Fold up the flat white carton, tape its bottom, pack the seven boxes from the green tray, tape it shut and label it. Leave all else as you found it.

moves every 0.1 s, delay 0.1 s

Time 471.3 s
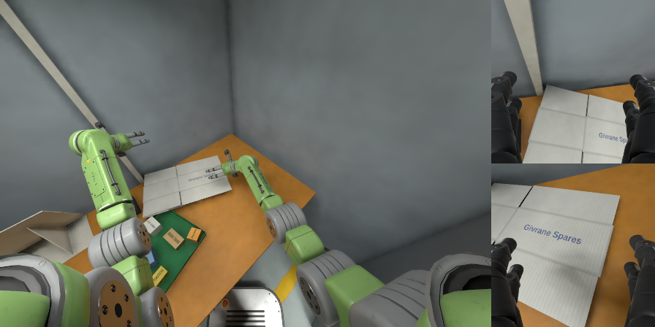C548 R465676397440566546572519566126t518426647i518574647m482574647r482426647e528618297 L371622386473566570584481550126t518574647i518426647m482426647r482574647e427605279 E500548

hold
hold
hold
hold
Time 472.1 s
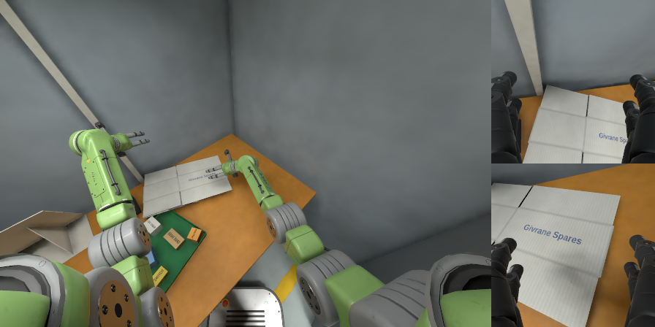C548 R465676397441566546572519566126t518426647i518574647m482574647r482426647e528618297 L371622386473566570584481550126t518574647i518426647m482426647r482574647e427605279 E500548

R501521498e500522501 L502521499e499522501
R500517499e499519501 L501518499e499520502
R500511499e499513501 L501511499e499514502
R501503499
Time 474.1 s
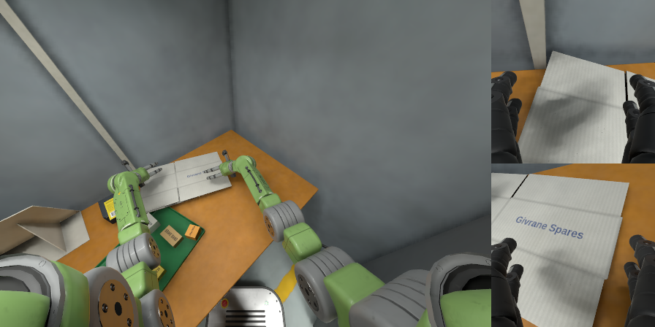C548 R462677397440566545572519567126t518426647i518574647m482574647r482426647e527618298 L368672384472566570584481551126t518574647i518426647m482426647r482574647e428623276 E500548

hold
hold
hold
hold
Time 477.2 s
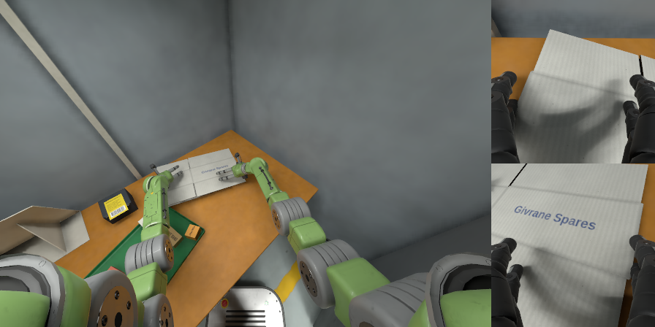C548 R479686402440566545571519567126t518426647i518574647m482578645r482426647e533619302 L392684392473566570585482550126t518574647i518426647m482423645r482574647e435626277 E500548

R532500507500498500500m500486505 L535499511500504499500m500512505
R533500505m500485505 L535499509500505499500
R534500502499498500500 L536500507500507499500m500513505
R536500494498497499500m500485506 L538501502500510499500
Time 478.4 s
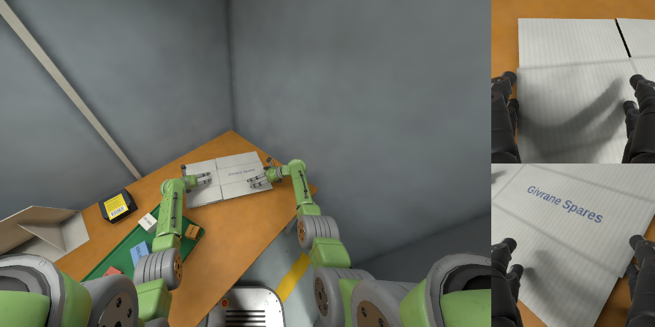C548 R520686389439571536565518574126t518426647i518574647m482574647r482426647e551625292 L432686387511570570599483501126t518574647i518426647m482424646r482574647e443628269 E500548

R526500469498494500500 L525500479498519498500
R526501470498494499500 L525500478498519498500m500517505
R525501470498494499500 L526500478498519499500
R525501469498495499500 L526500479498520499500
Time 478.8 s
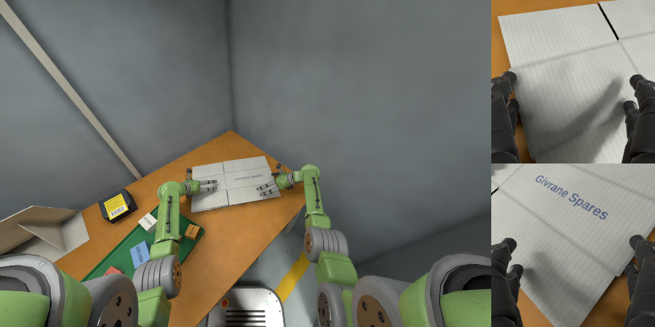C548 R532686377439573531561518577126t518426647i518574647m482573647r482426647e555628284 L442686378528572563596483477126t518574647i518426647m482425646r482574647e443629265 E500548

R524500469498495499500m500487504 L524500480498520499500m500518505
R523500470498494499500 L522500481498520499500
R523501470498494499500 L521500481498519499500
R523501470498494499500m500487504 L521500481498519499500m500519506
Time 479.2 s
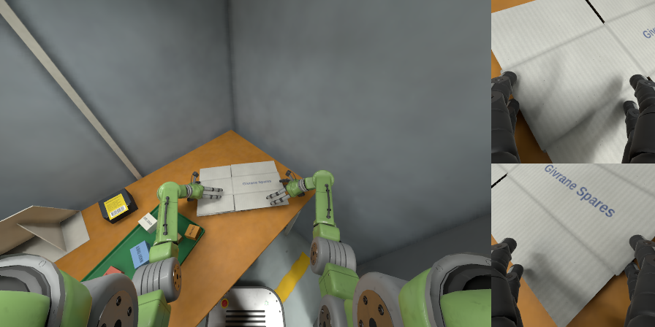C548 R543686365439575526557518580126t518426647i518574647m482573647r482426647e558630276 L451686370543574552586483452126t518574647i518426647m482425646r482574647e443629263 E500548

R522500470498494499500 L521500481498520500500
R522501470498494499500m500488504 L520500481497520500500
R522501470498495499500 L520500482497520500500m500519506
R523501470498494499500 L521500482498521500500
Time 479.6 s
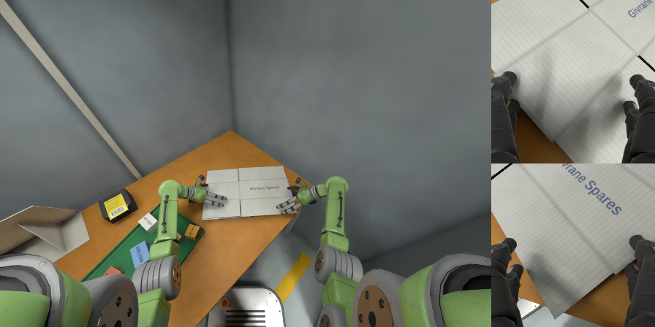C548 R553686353440577521553518583126t518426647i518574647m482573647r482426647e559630270 L458686362553576537572483432126t518574647i518426647m482425646r482574647e443628264 E500548

R523501469498494499500m500488503e505501491 L521501481498521500500
R523501469498494499500e504502491 L521501479498520499500m500519506
R522501468498494499500m500489503 L521501478498519500500
R521501467498494499500 L520501477498518500500m500520506
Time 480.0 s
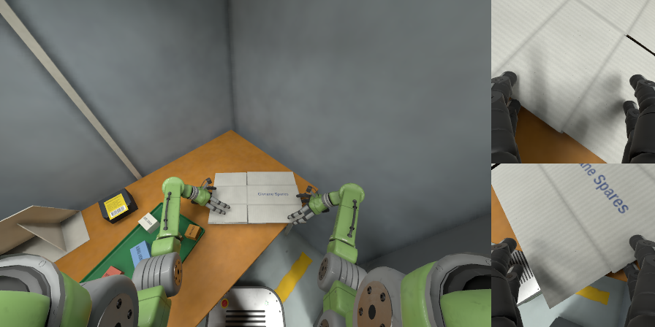C548 R563686341442579517549518585126t518426647i518574647m482572647r482426647e560630265 L466687354559578520552482416126t518574647i518426647m482425646r482574647e444627266 E500548

R520501467498494500500m500491503 L518501477498517500500
R516500468499494500500 L515501476498516499500
R512500469499494499500 L512501475498515499500m500519505
R507501469499494499500m500492503 L508501474498514499500
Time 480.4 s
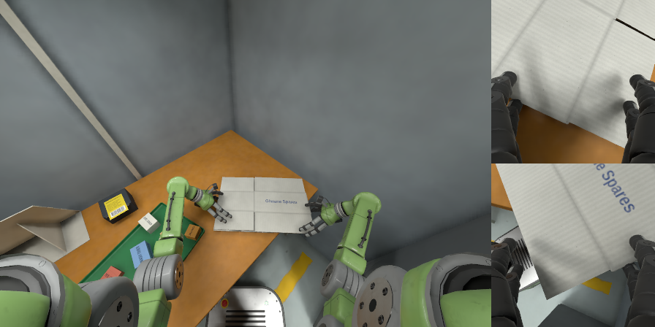C548 R571687327442581512544519588126t518426647i518574647m482572647r482426647e561630260 L471687345560579507534482408126t518574647i518426647m482427647r482574647e445626265 E500548

R504500472499494500500m500492503 L505502474499512500500
R501500482m500492503 L504502482499508499500
Lm500516505
R497501498 Lm500515504
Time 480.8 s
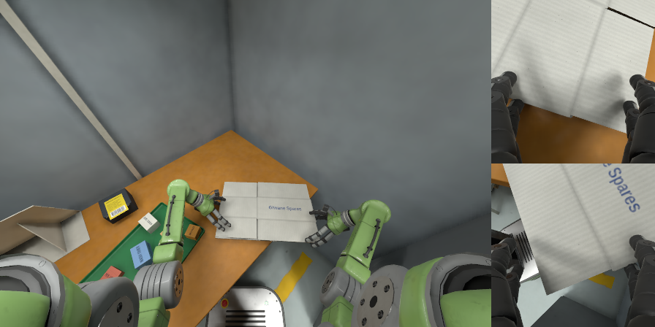C548 R574686319443582509542519589126t518426647i518574647m482574647r482426647e559629256 L472687337560580500523482404126t518574647i518426647m482429647r482574647e446625262 E500548

hold
R498501499 L502501498m500514504
R504498499 L495500498m500513504
R511495500 L489496499m500512504
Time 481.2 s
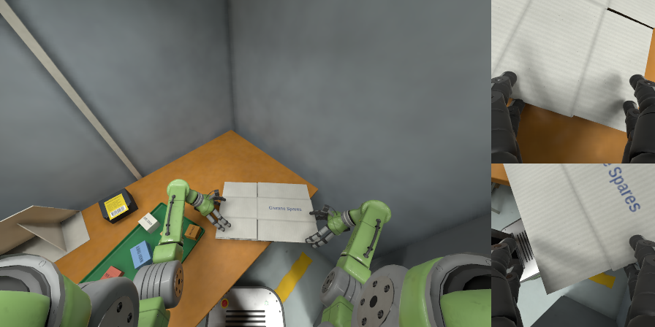C548 R575687318443582509541519589126t518426647i518574647m482574647r482426647e559629255 L472686337560580500523482404126t518574647i518426647m482429648r482574647e446625262 E500548

R512486504502496500500m500494502 L489488502500504499500m500508503
R509481510503494499500m500503499 L492481506502505499500m500496499
R507485522505491498500m500507498 L494486513505507499500m500488496
R507495532506487498500m500508497 L495496518507510499500m500488496
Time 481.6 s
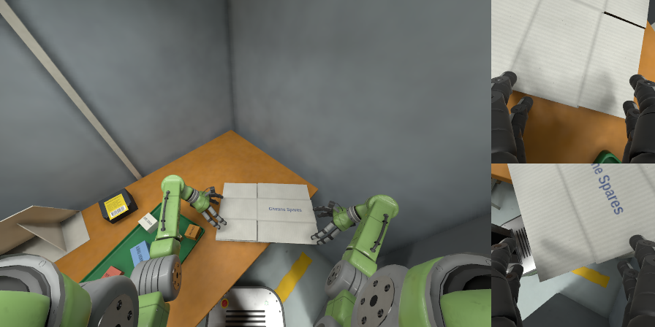C548 R579681321443582508536516592126t518426647i518574647m482567649r482426647e563626259 L468681339561579498518484403126t518574647i518426647m482437651r482574647e445623265 E500548

R507500537507485498500 L496502521507511499500m500491497
R508501538508486498500 L496502521508511500500m500495498
R508501537508486497500 L496502520508511500500
R507500533508487497500 L496502518508511499500
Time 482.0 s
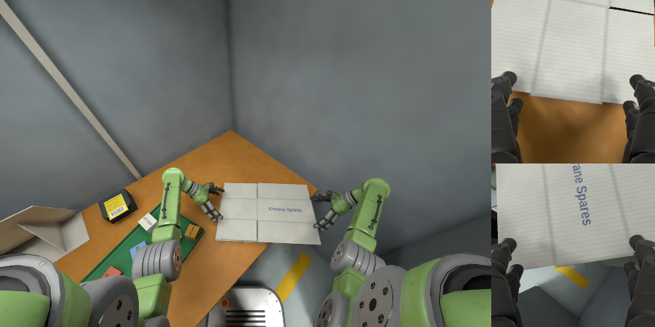C548 R582681337444583504516506599126t518426647i518574647m482574647r482426647e570624271 L467682347561579496502494400126t518574647i518426647m482427647r482574647e443623273 E500548

R504499520506492498500e508502518 L497501511505507499500e497498513
Re502503505 L498500503e499503505
R500499499
hold
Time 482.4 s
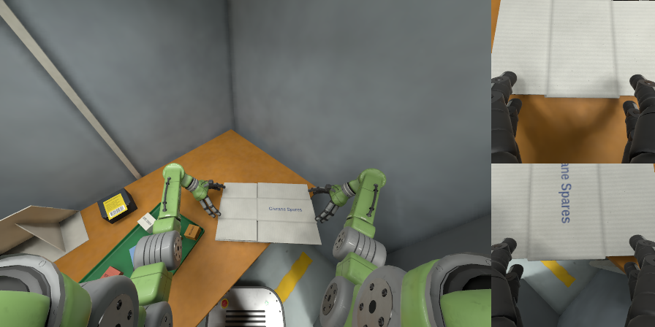C548 R584680344445584503506500600126t518426647i518574647m482574647r482426647e574623279 L466682351562579495493500400126t518574647i518426647m482426647r482574647e441622279 E500548

R499501498 L500500498
R499508497 L501507496
R498515495 L502515493500499500500
R498518493500499500500 L502519490
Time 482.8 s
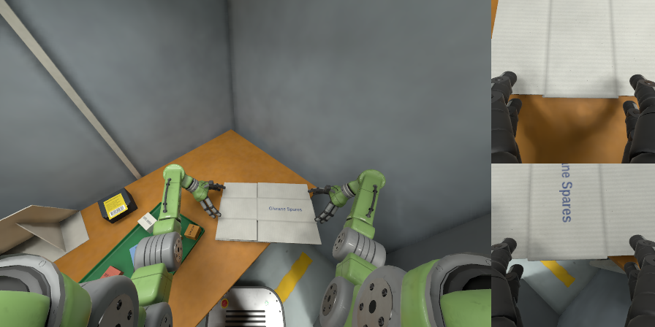C548 R584682344445584504506500600126t518426647i518574647m482574647r482426647e574623279 L466682351562579496494500400126t518574647i518426647m482426647r482574647e442623279 E500548

R498516493 L502517490
R495510495 L502510493
R492503498 L503504497
R490500499 L503501498
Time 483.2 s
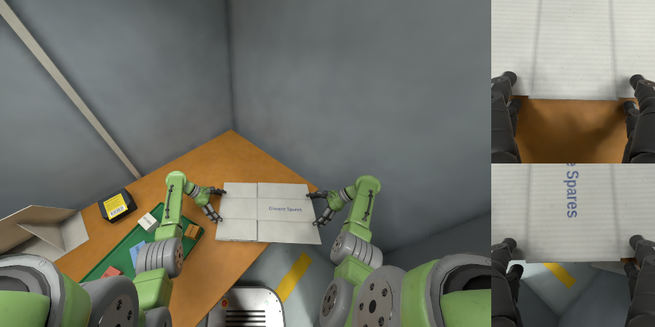C548 R582689342445583503505500600126t518426647i518574647m482574647r482426647e573626277 L467689348562579496494500400126t518574647i518426647m482425646r482575647e442626276 E500548

R490498500 L504501498r500499500
R492493500 Lm500502501
R491487500 Lr500498500
R489485500 L503501499
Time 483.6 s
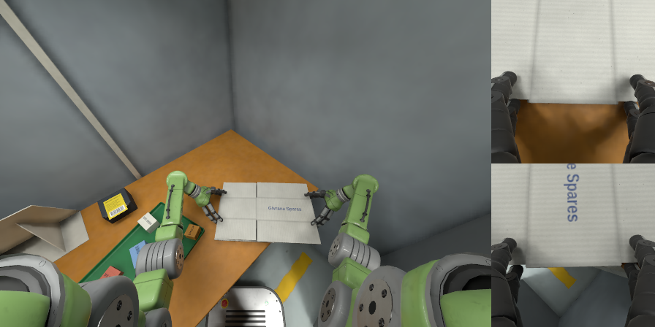C548 R581687342446584503505500600126t518426647i518574647m482574646r482426647e571627276 L467689348561579496494500400126t518574647i518426647m482424646r482575646e443626275 E500548

R487486500 Lm500503501
R484487500
R482489500 Lr500497501
R484494500 Lm500504502
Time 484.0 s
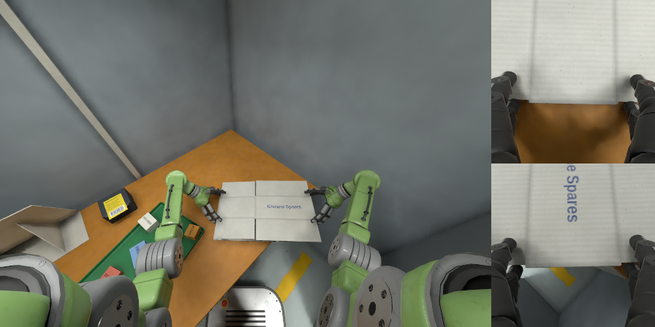C548 R578680342447585503506500600126t518426647i518574647m482574646r482425646e570624275 L466689348560580497494500400126t518574647i518426647m482424646r482575646e442626275 E500548

R487500499m500501500
Lm500505502
Rr500501501 Lr500496502
R489503500 Lm500506502
R490495500500500505500
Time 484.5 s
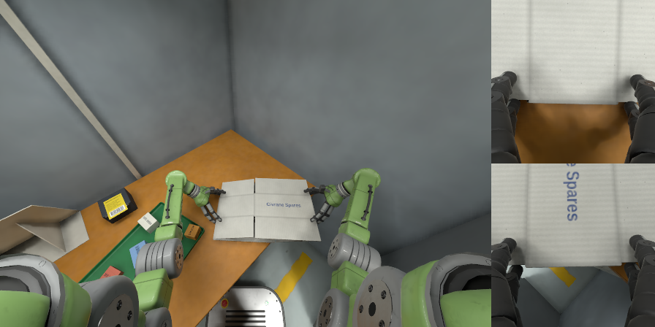C548 R578678342448585503506500600126t518426647i518574647m482574647r482426647e569623275 L466689348560580497494500400126t518574647i518426647m482424646r482575646e442626275 E500548

R491485499500500507500e503496502 Lm500506503e501500501
R489477499500500509500 L507501498m500507503
R486472500500500511500m500501500r500501500 L505501498500500498500r500495503
R481469500500500512500 L502500498r500494503
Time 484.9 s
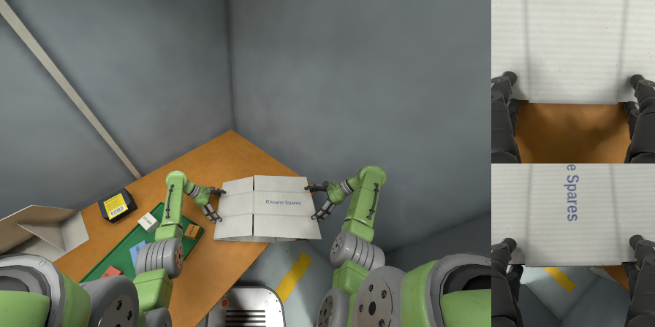C548 R576671342441581503505500600126t518426647i518574647m482574647r482426647e570621276 L467689348560580497494500400126t518574647i518426647m482424646r482575646e443626275 E500548

R478468500500500511500e499476500 L499500499e500501501
R474468500500500510500 L496500499500500498500m500507502
R471469500500500508500r500502501 L495500499500500497500
R467472501500500506500 L494501498499500496500m500502500r500498500
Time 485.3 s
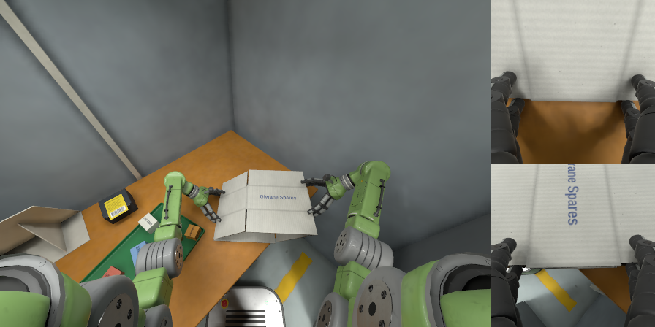C548 R568659343431573504505500600126t518426647i518574647m482576646r482425646e569613276 L465689349562578497494501400126t519575646i518426647m482430648r482571648e441627276 E500548

R464474501500500504500m500498501 L494502498499500495500t500498501m500496499r500503499
R461480501500500504500 L495502498499500494500m500494498r500504498
R460486501m500497501r500503501 L495503499499500494500i500501500
R459494501e484511493 L495503499500500494500e497500504
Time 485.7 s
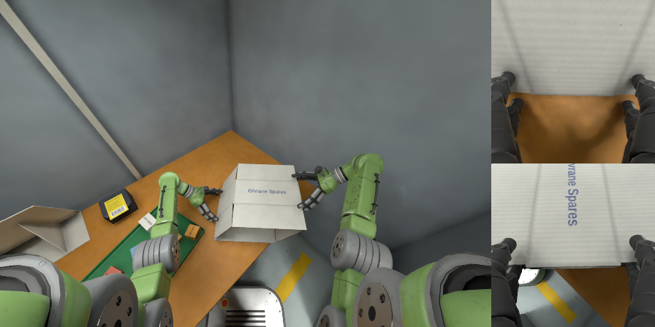C548 R554648344428570504505500600126t518426647i518574647m482576646r482424646e564608273 L462688349568573496494500400126t519575646i518425646m482428647r482573647e439626278 E500548

R458502500500500500500m500497501e491512495 L495503499500500495500t499497501e495502503
R457510500499500498500m500496501r500506502e490508495 L495503499500499496500t499496501i500503501e495502503
R458512501499500495500m500494502r500506503 L495502499499499496500
R461509500500500492500r500506502 L495501499500500497500i500504502
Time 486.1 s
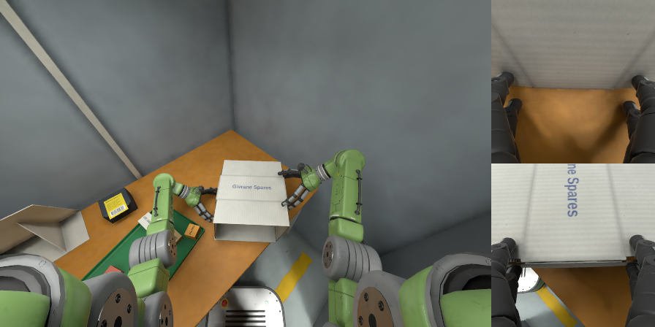C548 R539647345430572504505500600126t519425646i518574647m482575646r482424646e558610270 L460688349574568496495500400126t518576646i518424645m482426646r482574647e437625280 E500548

R462514499499500490500m500496502 L491499499500500498500t501496501i500505502
R466517499498500490500t497502501 L478492497500500499500t501496501i500506503
R470518499498501490500t497502501m500496502r500506503 L464484494500500498500t501498501i500505502
R473520499498501490500t496502501i500498501r500506503 L457479493500500497500t500502500i500500501
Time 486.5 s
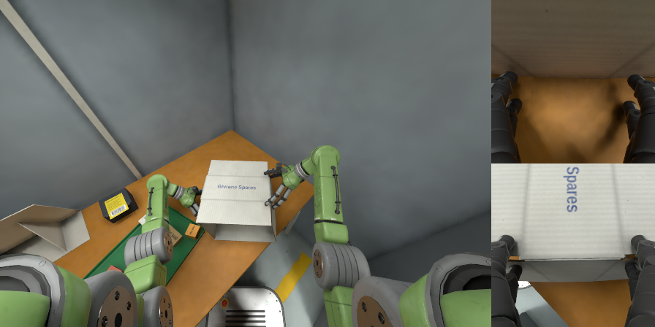C548 R524648346440580504505499600126t522425646i518576646m482575646r482425646e552611269 L453686348576565496495500400126t518571647i518428647m482426646r482574647e434624283 E500548

R474521499498500490500t496503501 L457476494500500496500i500498499
R475521499498500489500t495503502i500496502r500506502 L459474494499501495500
R476519500499500489500m500499500e493503501 L463474494499501495500e475484509
R478517499499501489500t494504502i500494503m500502499r500498499 L470478495499500495500
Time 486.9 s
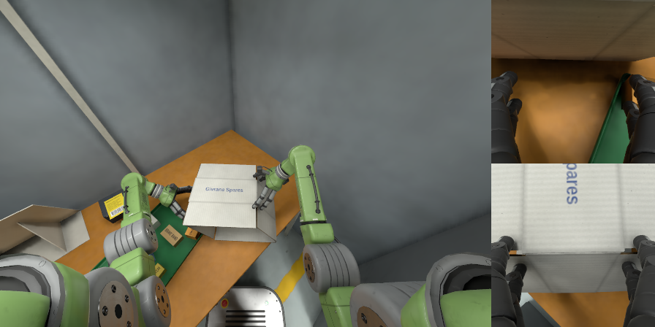C548 R514653346449586503505500600126t521424646i518578645m482571648r482430648e548613269 L437677346580560496495500400126t518574647i518427647m482426646r482574647e425617285 E500548

R479513499500501491500t496504501i500494502r500495498 L477484495500500495500
R486508498501500494500m500503499 L487490496500500496500
R496502499501500500500i500496501 L497498499
R509498498500500511500 L508507507500501499500
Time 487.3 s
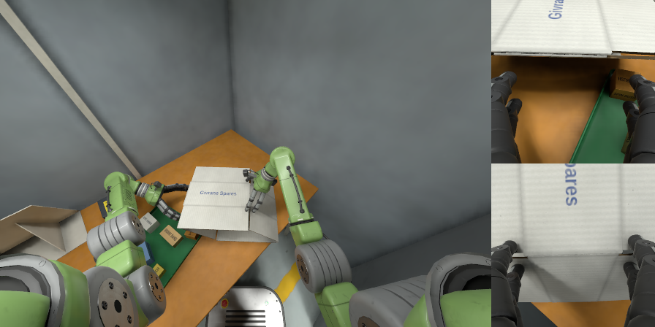C548 R505658346461592502505500600126t515426647i518572647m482573647r482427647e543613269 L427670344584554496495500400126t518574647i518426647m482426646r482574647e417611287 E500548

R519495498501500520500i500501500 L515514514500501498500
R526495499502500525500t500501500 L519514515500500498500
R529498498501500527500t501500500i500502499 L521509511500499498500
R533504497501500527500i500502499e511503500 L523502504e513515496
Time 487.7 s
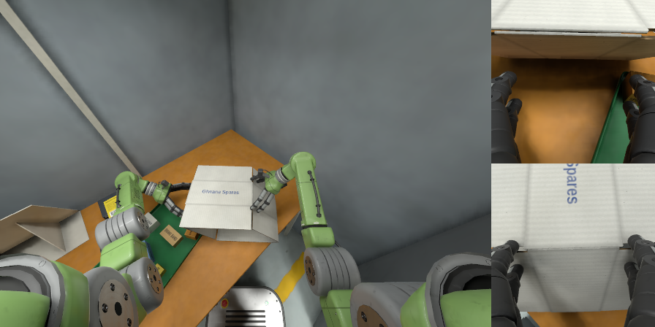C548 R511656346441581503505500600126t515428647i518572647m482574647r482426647e548615267 L431674348585552495494500400126t518574647i518426647m482426646r482574647e418614291 E500548

R537509497502500525500t503498499 L526496499e517512490
R540515497502500519500 L530493497
R540519498501500512500t501498499 L533492498
R536522498501500506500 L533495498500500499500
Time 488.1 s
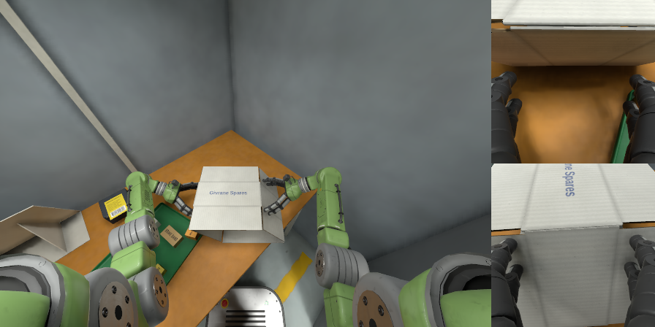C548 R526661345416554504505500600126t518427646i518574647m482574647r482426647e555617268 L443675349585552496495500400126t518574647i518426647m482426646r482574647e424619288 E500548

R531521498501500503500 L531495498
R524516498 L527496498500500498500
R517509498500500501500 L524497498
R512503498 L522498498
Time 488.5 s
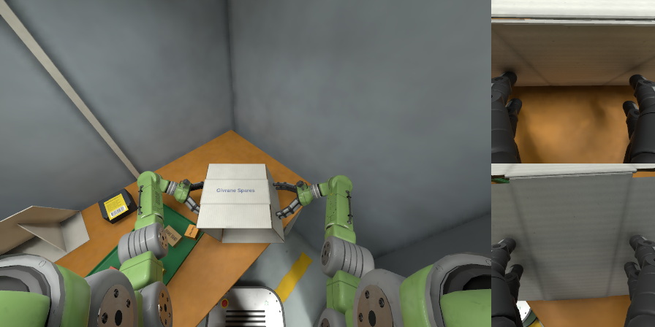C548 R538669344413550504505500600126t519425646i518574647m482574647r482426647e561619272 L455673349586551496495500400126t518574647i518426647m482426646r482574647e431621283 E500548

R508501499t499501501 L520498497
R504500499 L512499498
Rt499504502 Lt501500500i500504502
L504501499i500505502
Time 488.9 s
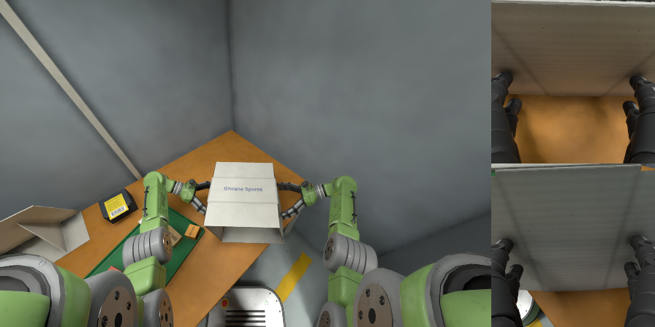C548 R541669344413549504505500600126t519423646i518574646m482574647r482426647e563618274 L461672348586550496495500400126t517574647i518423645m482426646r482574647e434622281 E500548

Rt499505502 Li500506503
R497499500499501500500 L504498499499501499500
R496487502494501504500t499506502 L503486500494500495500i500507503
R495475504489501510500i500499501e505492513 L503473501487499491500t502500500i500508503
R494469506485502514500t501507503e507493517 L502468501483498488500i500508503e491482519
